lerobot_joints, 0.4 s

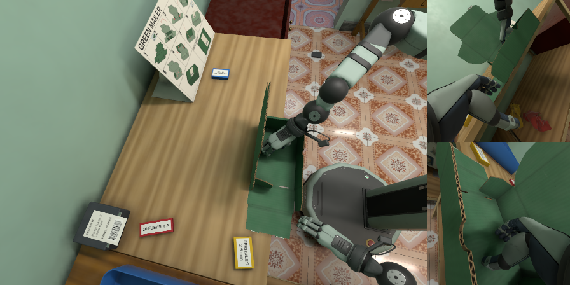R joints 95 21 72 88 41 14 -61, 563 -6 814, 1 1 -100, 81 58 1, 49, tips 11 6 104, 17 67 105, 3 69 105, -11 71 103. L joints 128 45 -14 134 -47 28 -93, 422 229 818, 32 -16 -94, -84 41 -35, 71, tips 13 2 104, 18 -81 105, 3 -82 105, -10 -82 102. Torso joints 658. Base. Camera 671 290 1510, 16 -37 -92, -97 -23 -7
{"right_j1.pos": 95.4, "right_j2.pos": 20.7, "right_j3.pos": 71.9, "right_j4.pos": 87.9, "right_j5.pos": 41.5, "right_j6.pos": 13.8, "right_j7.pos": -60.7, "right_grip.pos": 61, "right_thumb_x.pos": 10.8, "right_thumb_y.pos": 5.9, "right_thumb_z.pos": 103.8, "right_index_x.pos": 17.3, "right_index_y.pos": 67.3, "right_index_z.pos": 104.9, "right_middle_x.pos": 3.4, "right_middle_y.pos": 68.6, "right_middle_z.pos": 104.7, "right_ring_x.pos": -10.7, "right_ring_y.pos": 70.9, "right_ring_z.pos": 102.6, "left_j1.pos": 128.5, "left_j2.pos": 45.4, "left_j3.pos": -13.6, "left_j4.pos": 134.3, "left_j5.pos": -47.1, "left_j6.pos": 28.3, "left_j7.pos": -92.8, "left_grip.pos": 88, "left_thumb_x.pos": 12.6, "left_thumb_y.pos": 2.1, "left_thumb_z.pos": 104.4, "left_index_x.pos": 17.7, "left_index_y.pos": -81.3, "left_index_z.pos": 105.2, "left_middle_x.pos": 3.5, "left_middle_y.pos": -81.6, "left_middle_z.pos": 105.2, "left_ring_x.pos": -10.2, "left_ring_y.pos": -82.3, "left_ring_z.pos": 102.3, "t1.pos": 657.8, "forward.pos": 0.0, "left.pos": 0.0, "turn_left.pos": 0.0}

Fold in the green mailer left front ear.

{"right_j1.pos": 94.0, "right_j2.pos": 20.6, "right_j3.pos": 71.1, "right_j4.pos": 87.6, "right_j5.pos": 40.2, "right_j6.pos": 14.4, "right_j7.pos": -61.6, "right_grip.pos": 59, "right_thumb_x.pos": 12.8, "right_thumb_y.pos": 9.9, "right_thumb_z.pos": 104.6, "right_index_x.pos": 17.3, "right_index_y.pos": 69.7, "right_index_z.pos": 105.1, "right_middle_x.pos": 3.3, "right_middle_y.pos": 69.8, "right_middle_z.pos": 105.0, "right_ring_x.pos": -10.7, "right_ring_y.pos": 71.6, "right_ring_z.pos": 102.6, "left_j1.pos": 104.9, "left_j2.pos": 48.7, "left_j3.pos": 6.1, "left_j4.pos": 132.3, "left_j5.pos": -61.4, "left_j6.pos": 40.6, "left_j7.pos": -109.9, "left_grip.pos": 89, "left_thumb_x.pos": 12.7, "left_thumb_y.pos": 2.9, "left_thumb_z.pos": 104.3, "left_index_x.pos": 17.6, "left_index_y.pos": -81.5, "left_index_z.pos": 105.1, "left_middle_x.pos": 3.5, "left_middle_y.pos": -82.0, "left_middle_z.pos": 105.2, "left_ring_x.pos": -10.2, "left_ring_y.pos": -82.2, "left_ring_z.pos": 102.3, "t1.pos": 656.6, "forward.pos": 0.0, "left.pos": -0.1, "turn_left.pos": 0.0}
